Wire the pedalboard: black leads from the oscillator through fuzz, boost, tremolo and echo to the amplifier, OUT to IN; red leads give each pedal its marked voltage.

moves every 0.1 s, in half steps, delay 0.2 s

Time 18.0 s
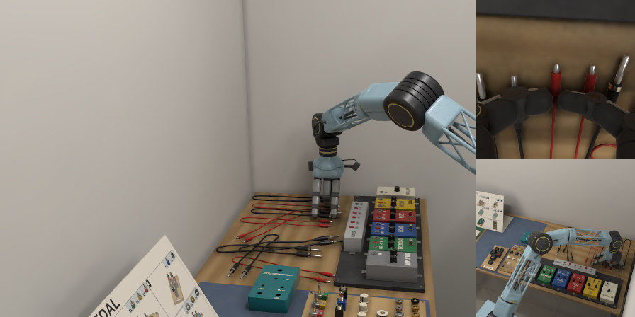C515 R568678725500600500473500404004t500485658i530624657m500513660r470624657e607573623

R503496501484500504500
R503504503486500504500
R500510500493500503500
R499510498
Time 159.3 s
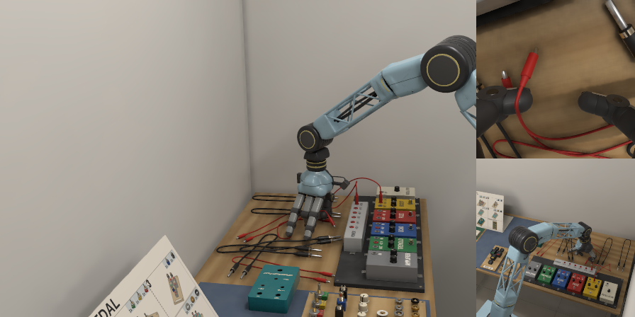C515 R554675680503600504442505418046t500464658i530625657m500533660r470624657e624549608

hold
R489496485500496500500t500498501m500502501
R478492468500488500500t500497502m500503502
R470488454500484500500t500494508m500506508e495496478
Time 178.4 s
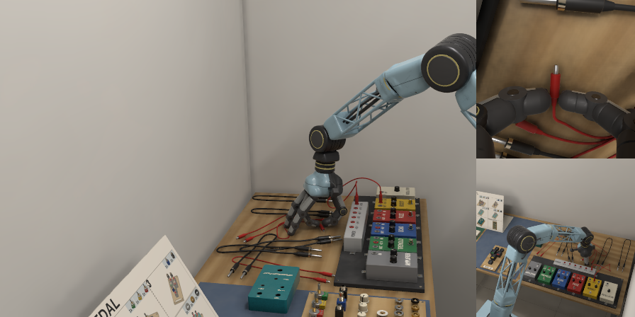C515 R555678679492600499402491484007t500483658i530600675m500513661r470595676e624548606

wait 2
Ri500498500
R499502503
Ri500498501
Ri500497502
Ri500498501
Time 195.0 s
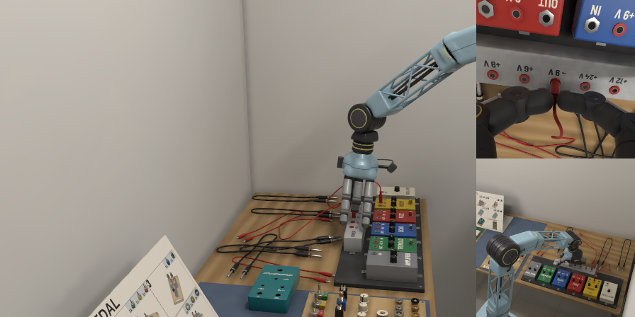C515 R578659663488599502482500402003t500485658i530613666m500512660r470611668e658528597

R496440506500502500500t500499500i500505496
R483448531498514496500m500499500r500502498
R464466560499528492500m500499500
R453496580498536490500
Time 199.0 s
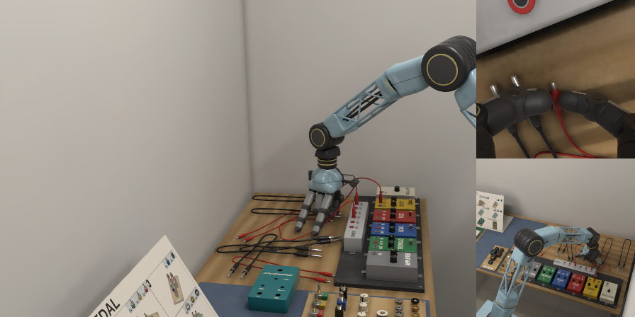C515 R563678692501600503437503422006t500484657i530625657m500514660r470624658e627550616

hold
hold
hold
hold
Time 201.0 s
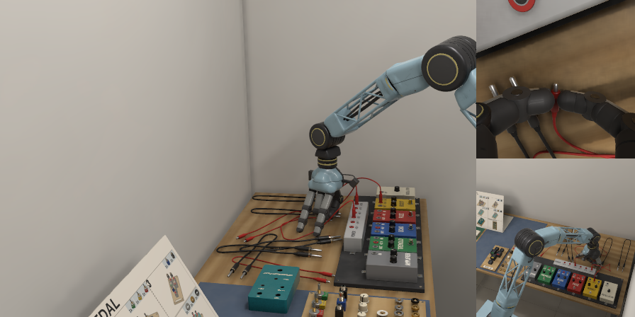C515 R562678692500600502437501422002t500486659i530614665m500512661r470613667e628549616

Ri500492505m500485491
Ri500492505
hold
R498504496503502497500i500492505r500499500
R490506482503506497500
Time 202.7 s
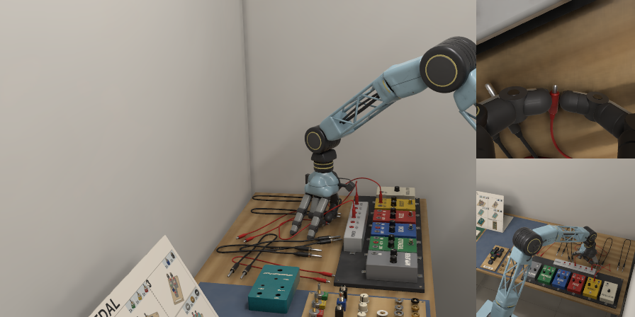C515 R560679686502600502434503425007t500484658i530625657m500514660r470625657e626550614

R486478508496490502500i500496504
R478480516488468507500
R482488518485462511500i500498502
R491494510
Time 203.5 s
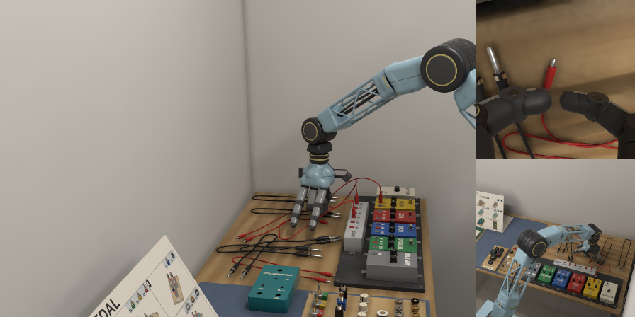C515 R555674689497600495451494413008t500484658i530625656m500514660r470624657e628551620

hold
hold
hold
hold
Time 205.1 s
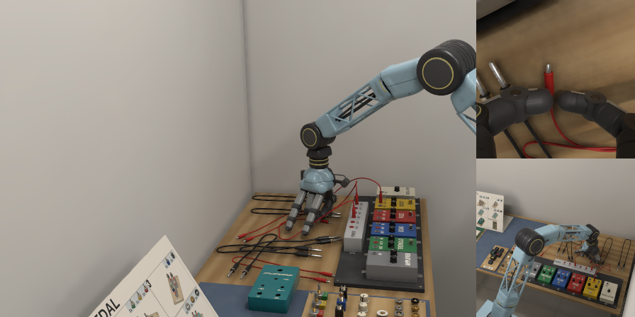C515 R556677690502600502434503425004t500485658i530625657m500512660r470625657e625552616

hold
hold
hold
R500500500
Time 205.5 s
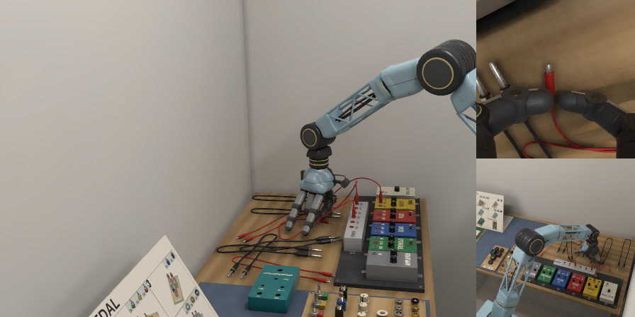C515 R556677690502600502434503425003t500486658i530624657m500512660r470625657e625552616

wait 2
R501496502
R502492504t500499501
R505492507496492502500
R508498508493484503500
R505504507493488503500
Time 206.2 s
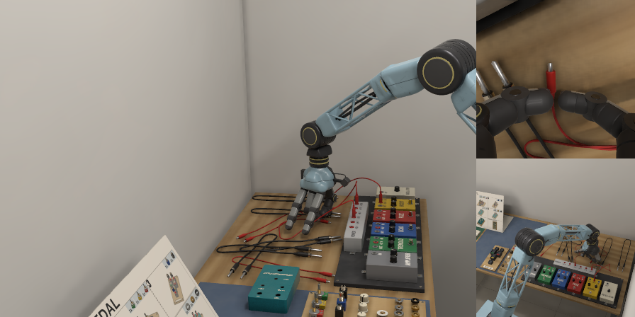C515 R556676691501600502435502424004t500485658i530624657m500512660r470625657e625551616

R501508502t500500499
R497512499
R500512500
R501512502
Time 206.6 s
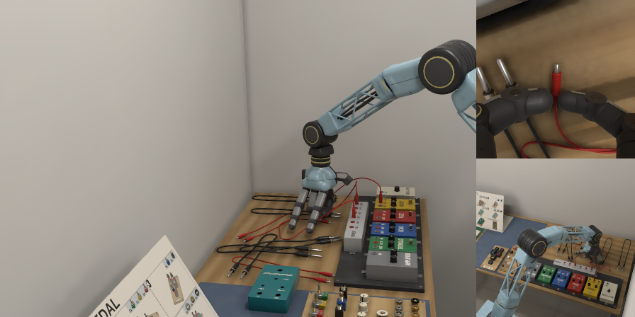C515 R557677692500600498440498420004t500485658i530624657m500513660r470625657e627552620

R500500500t500500501
hold
Rt500499502
Rt500499501
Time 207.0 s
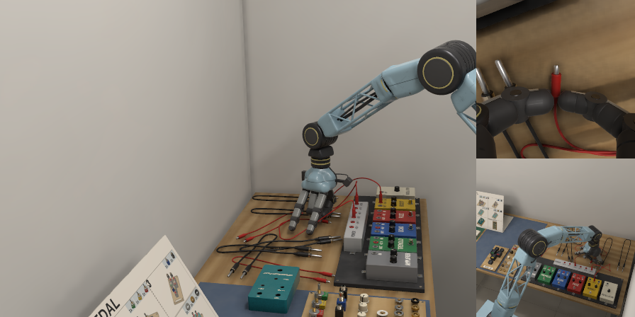C515 R557678692500600499440499420004t500486657i530624657m500513660r470625657e626552620

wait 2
R500498500
R501494502
R501490502
R501490502
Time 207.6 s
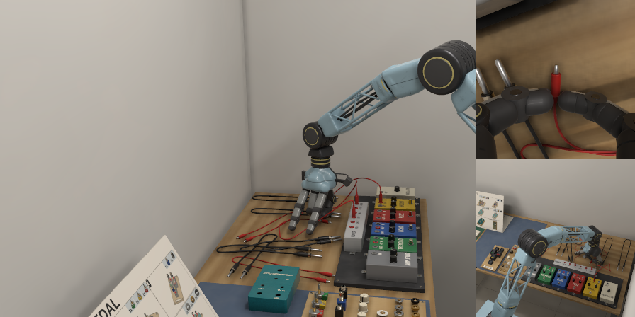C515 R557678692500600498440499420004t500485658i530624657m500513660r470625657e627552620

R501494502501500502500
R500500500
R500504500501500502500
R500510500
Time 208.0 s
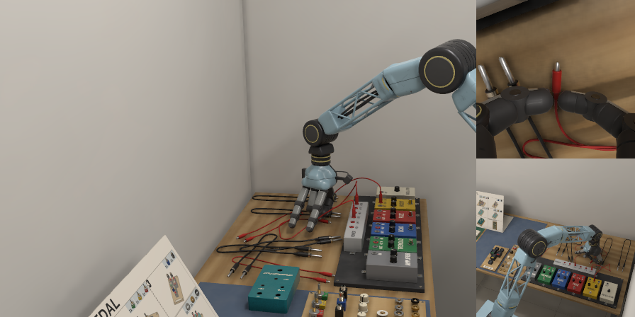C515 R557676692499600498440498420004t500485658i530624657m500513660r470625657e627551620

R502512499
R500512500
R500500500
hold
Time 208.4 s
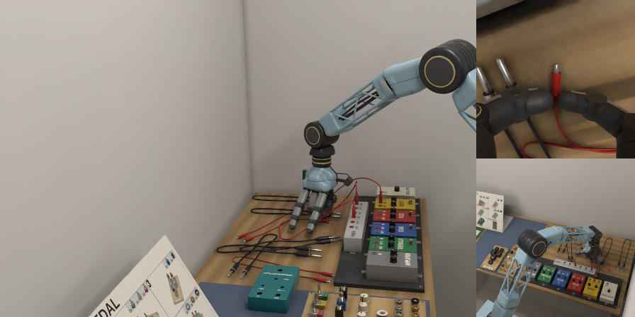C515 R557677692498600499440498420004t500485658i530624657m500513660r470625657e627552620

hold
hold
Rt500500499
hold
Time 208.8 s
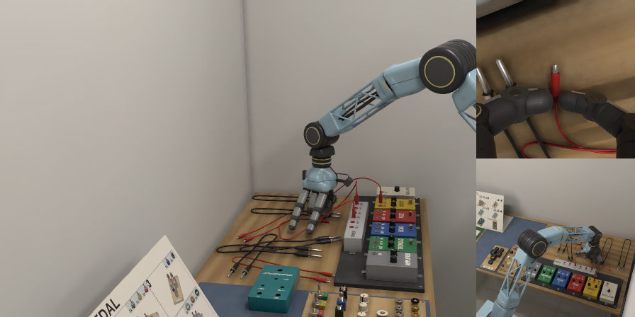C515 R557677692499600499440498420004t500485658i530624657m500513660r470625657e627552620

R500500500
R500496500
R501492502
R502490504
R501492502500492500500t500500501
R500498500499486498500
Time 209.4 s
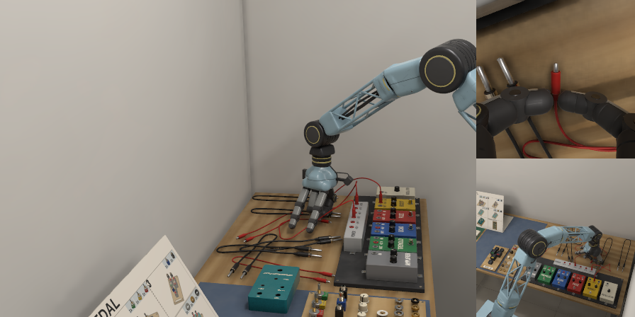C515 R557676692498600499440498420004t500485657i530624657m500513660r470625657e628551620

R499504498
R499510498
R499512498
R500512500
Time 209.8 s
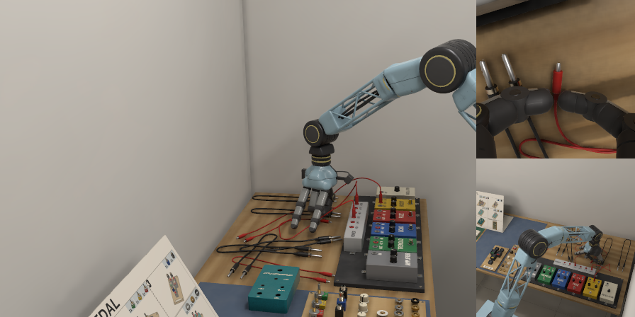C515 R557676692499600498445498416004t500485658i530624657m500513660r470625657e628552621

R500500500
hold
hold
hold
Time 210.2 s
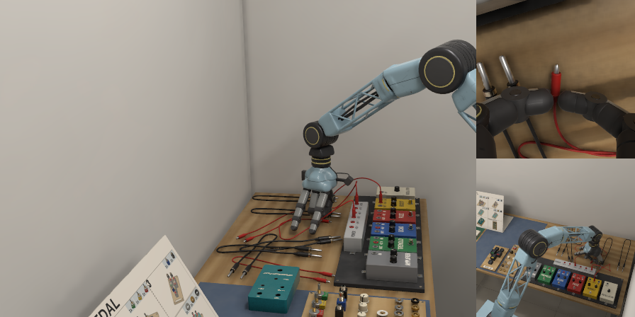C515 R557677692499600499445498416004t500485658i530624657m500513660r470625657e627552621

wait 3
R500500500502500499500
R500502500507500495500
R498502496508500494500
R495502493
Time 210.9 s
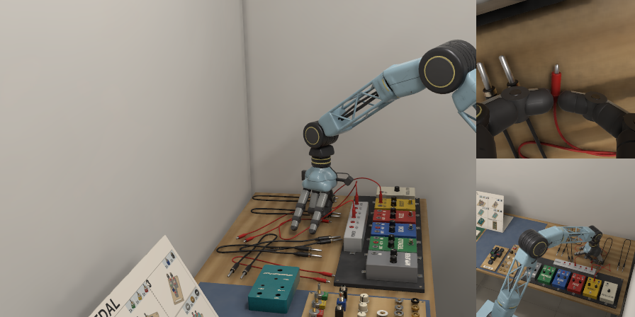C515 R557677692500600499445499416004t500485658i530624657m500513660r470625657e627552620

R494502492
R494504492
R494506492
R498508494
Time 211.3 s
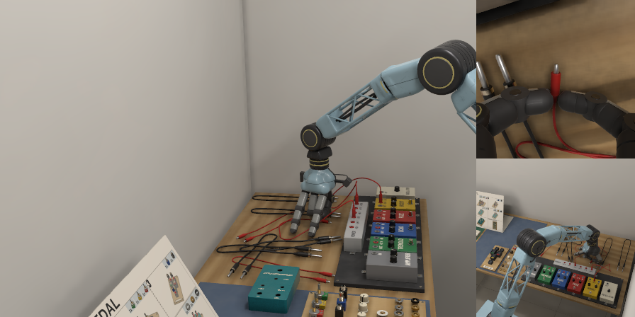C515 R557678691502600503445503416004t500485658i530624657m500513660r470625657e626552618

R499508498
Ri500502498
R500500500
hold
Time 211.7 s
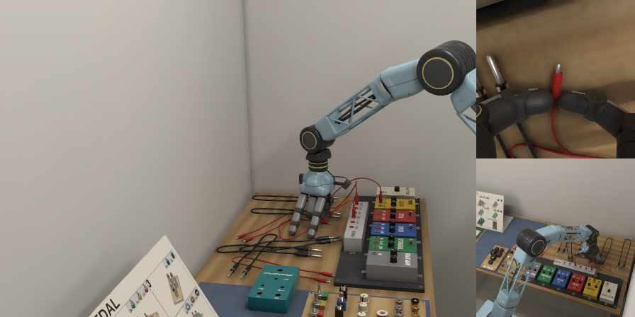C515 R556679690502600503445503416004t500485658i530625657m500513660r470625657e625552618

Ri500500499
Ri500502498
Rt500500499i500501499m500499500
Ri500504496
Ri500502498
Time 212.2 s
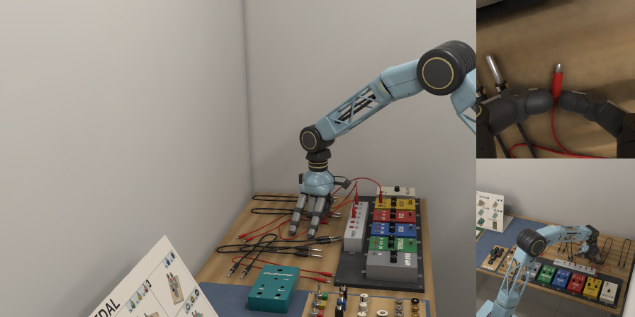C515 R556679690502600502445503416005t500485658i530624658m500513660r470625657e625552618

R503498501i500504496
R503496501t500501500i500502498
R503496501
R502498499t500500501i500500499
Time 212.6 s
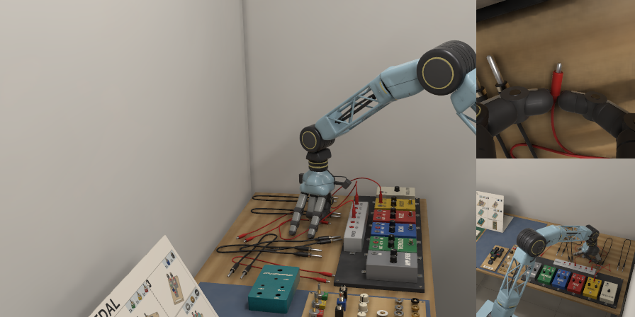C515 R556679690502600502445503416004t500485657i530625657m500512660r470625657e625552618

Rt500503501m500496500
R502500499t500505500m500495500
R502500499t500500499i500503497m500499500
Rt500503498i500503498m500495497r500498502
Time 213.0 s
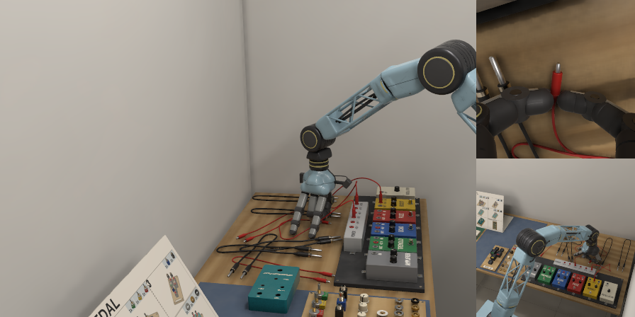C515 R556678690502600503445503416003t500486659i530621660m500512661r470625657e626552618

Rt500505497i500499501m500492495r500493506
Ri500494505
Ri500492507r500492506
Ri500491507r500492506
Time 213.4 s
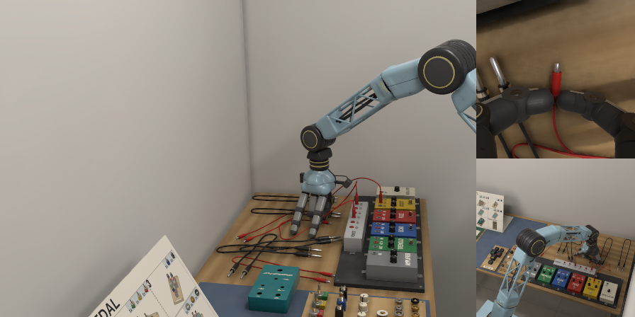C515 R557678690502600503445503416002t500486659i530621660m500511661r470621660e626552618

Ri500490507r500492506
Rr500492506
R501498502
R502492504i500492505r500492505
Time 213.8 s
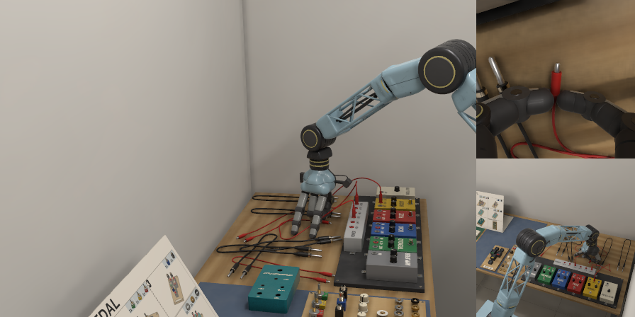C515 R556678690501600502445502416002t500486659i530616664m500511661r470616664e626551618

R503482501i500492505r500492505
R502470499i500492505r500492505
R500472500i500492505r500492505
R500486500i500492505r500492505
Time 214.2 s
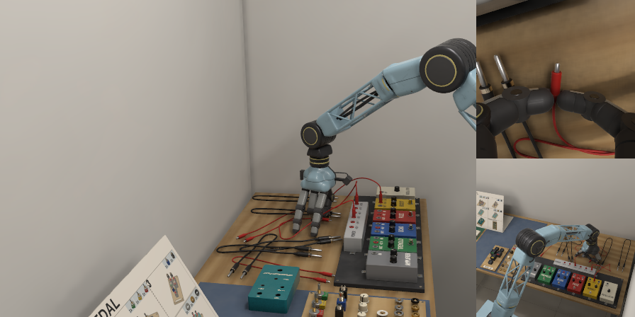C515 R557675690502600502445503416002t500486659i530608669m500511661r470608670e627551617

Ri500492504r500493504
hold
hold
R498508501i500497501r500499500
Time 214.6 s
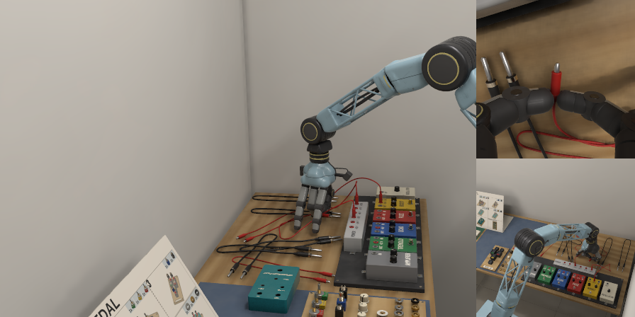C515 R557672690502600503445503416002t500486659i530599675m500511661r470599675e628549616

R497522497
R497530497
R499526498r500498501
R500524500t500504497i500503499m500493496r500502499
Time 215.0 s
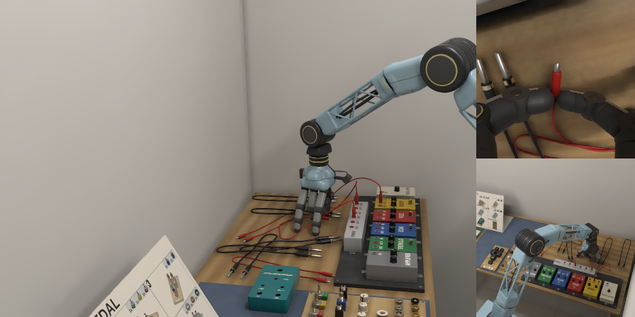C515 R556675690502600502445503416002t500486659i530596676m500511661r470597675e627550617

Rt500502498i500509495m500497498r500512493
Rt500499499i500514492m500501499r500515491
Ri500518490m500502499r500522486
Rt500498499i500518489r500519486
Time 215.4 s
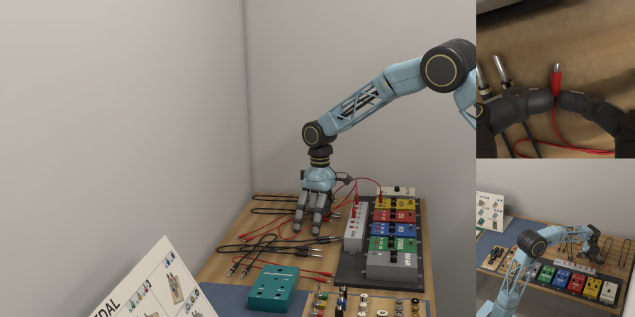C515 R557676690500600499445500416002t500486659i530600673m500511661r470603672e628551619

R498506496t500499500i500515488m500502500
Ri500515487m500501500r500505495
Ri500509492r500501499
Ri500504496
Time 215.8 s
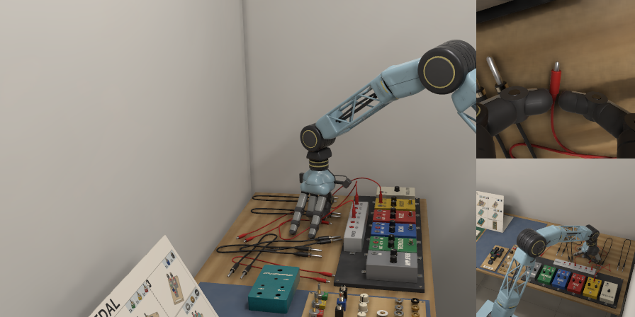C515 R556678689502600502445502416006t500484658i530621661m500513660r470625657e626552618

hold
Ri500498502
hold
R502500499
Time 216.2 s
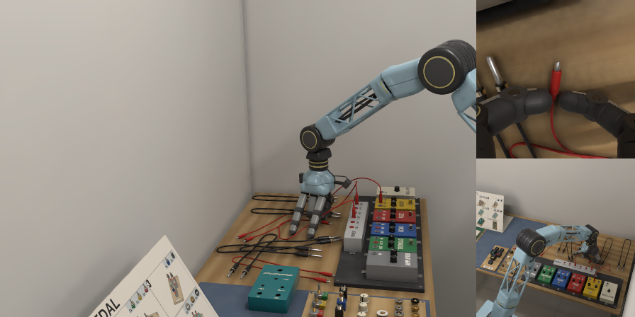C515 R556678690502600503445503416006t500484658i530626656m500514660r470625657e626552618

R506500498t500501500m500499500
Rt500505500m500496500
Rm500495500
Rt500505500m500495500
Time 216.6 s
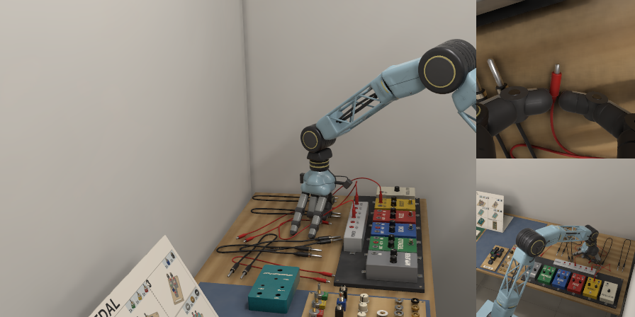C515 R557678689502600503445503416005t500485658i530625657m500513660r470625657e626551617

Rt500501499m500497499r500499501
Rt500504497i500497503m500494496r500496504
Rt500505497i500492507m500492496r500493506
Rt500505497i500491508r500492507
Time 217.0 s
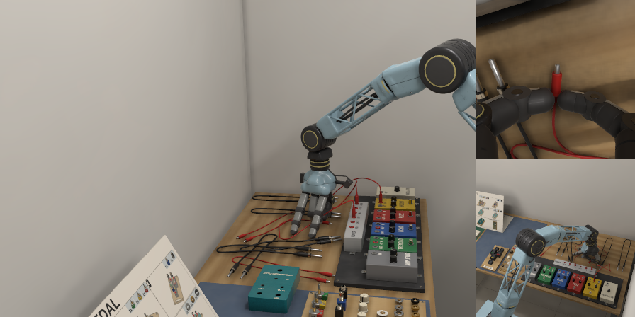C515 R557678689502600503445503416002t500486659i530625657m500512661r470625657e626551617

Ri500491507r500489508
Ri500491507r500491507
R501502502500500500500
R501498502i500492506r500492506
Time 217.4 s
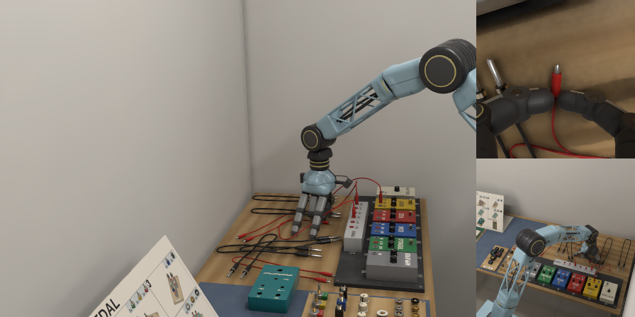C515 R557678689502600502445503416002t500486659i530618663m500512661r470617664e626551617

R501490502i500492506
R503478501
R501468502
R500474500
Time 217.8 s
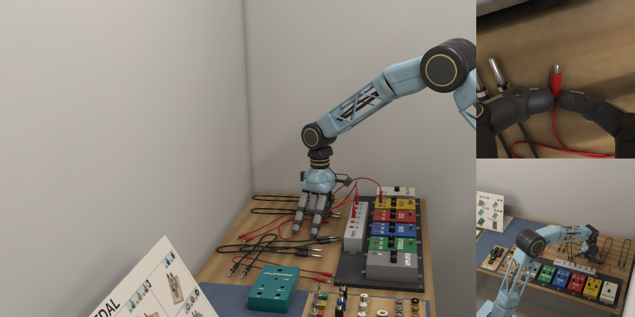C515 R557676689501600501445502416002t500486659i530611668m500512661r470610669e627551618

hold
R500500500
hold
R500498500
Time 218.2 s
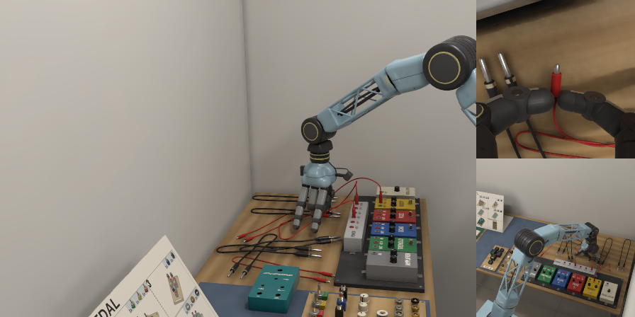C515 R557672689502600502445503416002t500486659i530609670m500512661r470609670e629549616

R500482496
R500456494
R500428489
R500410485
R501406471502498504500
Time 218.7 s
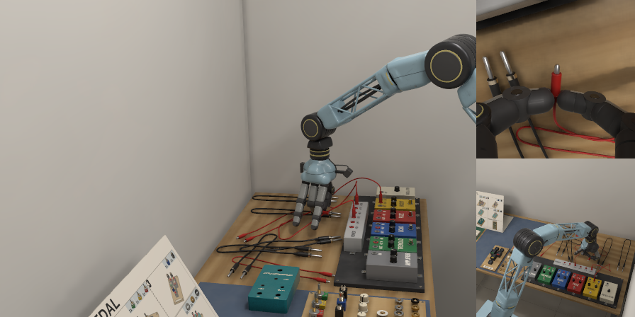C515 R557668689502600502445503416002t500486659i530608670m500512661r470609670e630547615

R499414457504494509500e545456451
R497442434506486519500e556450436
R494474414509480527500
R498492401509478533500
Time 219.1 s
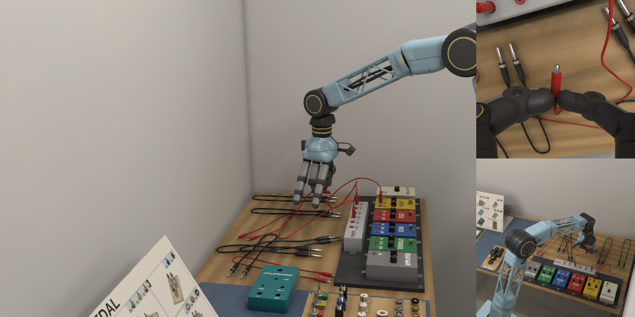C515 R557649683498600504447502415002t500486659i530608670m500512661r470609670e638539607

R497498399509478537500
R498506401507478538500
R499516403505478537500
R507542423503484527500
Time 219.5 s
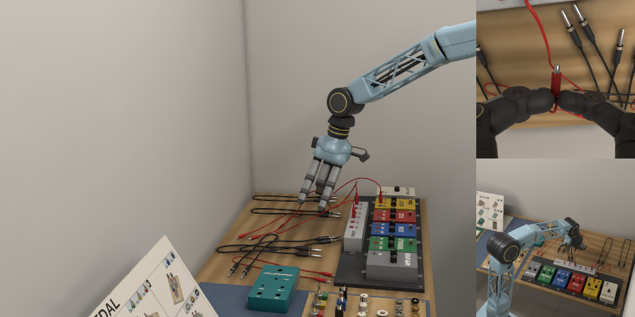C515 R555645662473596509461498408002t500486659i530608670m500512661r470609670e656528594

R515574453501490517500
R514584477
R515570494
R516542496
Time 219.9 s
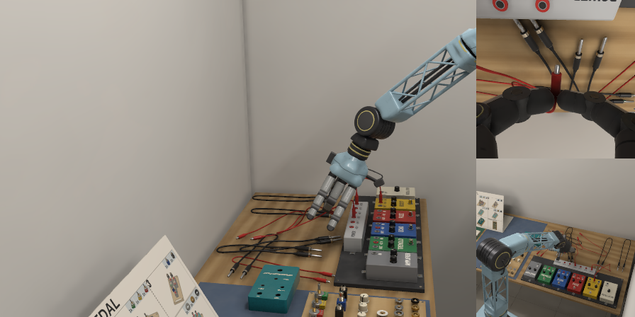C515 R556654646453588507473494404002t500486659i530608670m500512661r470609670e666525591

R520518496500500500500
R517500495
R512492497
R508490499
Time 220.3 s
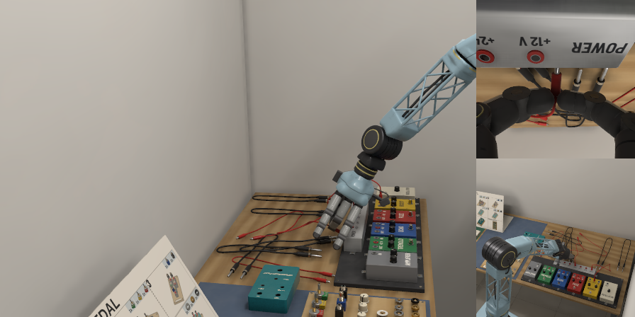C515 R560665644452588507474493404002t500486659i530608670m500512661r470609670e664526594

R508488499
R506490500497500493500
R506492498494498481500
R501494497491496467500
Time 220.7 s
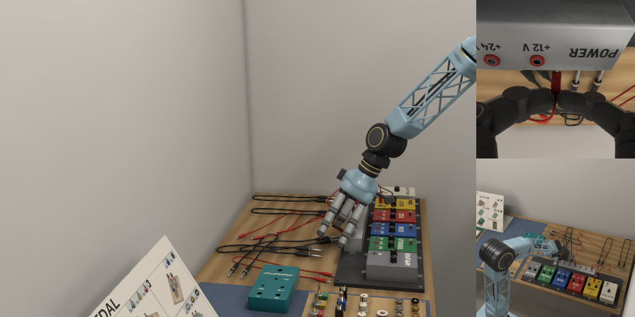C515 R562663644452588507474493404002t500486659i530608670m500512661r470609670e667525593

R500496500489498457500
R497500503486498452500
R496500502487498449500e412534517
R496500502487496449500
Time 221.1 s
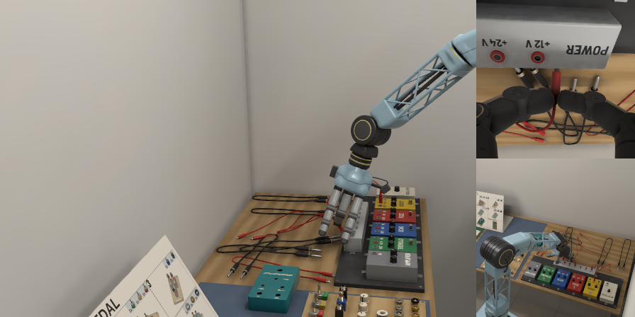C515 R563661643472596500474493404002t500486659i530608670m500512661r470609670e660527592

R496500500487496449500
R496502502485498448500
R496504500486498450500
R496504500491498463500
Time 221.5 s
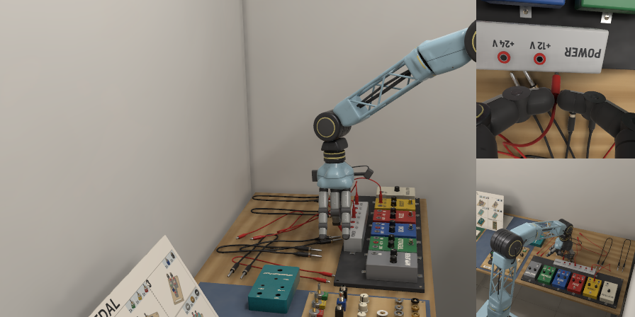C515 R563661643509599491474493404002t500486659i530608670m500512661r470609670e642535597

hold
hold
R502500499
hold
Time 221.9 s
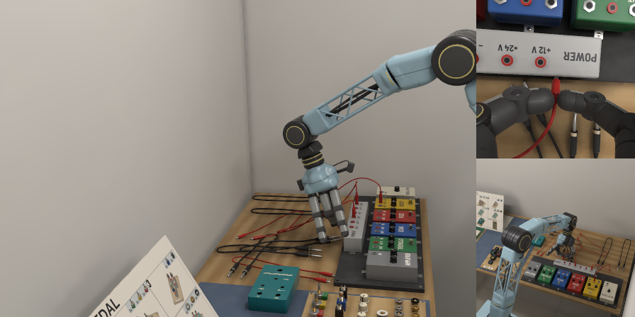C515 R563661644534593484474494404002t500486659i530608670m500512661r470609670e627544601

hold
R500502500
hold
hold
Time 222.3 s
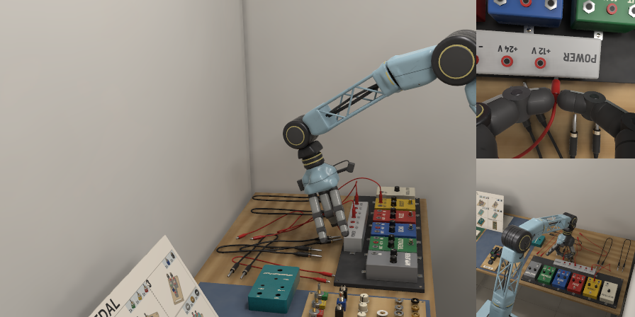C515 R563661643534593484474493404002t500486659i530608670m500512661r470609670e627544601

hold
R492486501502498504500t500506496i500501499m500490495r500501499
R486466504503494507500t500511493i500503498m500483490r500502498
R489436509504490514500t500516489i500502498m500476483
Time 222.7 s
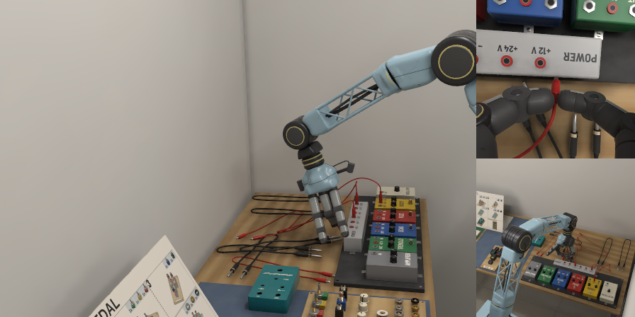C515 R563661643534593484474493404002t500486659i530608670m500512661r470609670e627544602

R495422515505488517500i500502499m500475483r500503498
R500444511505492513500t500517489r500503498
R500480504i500496503
Ri500497502m500475482
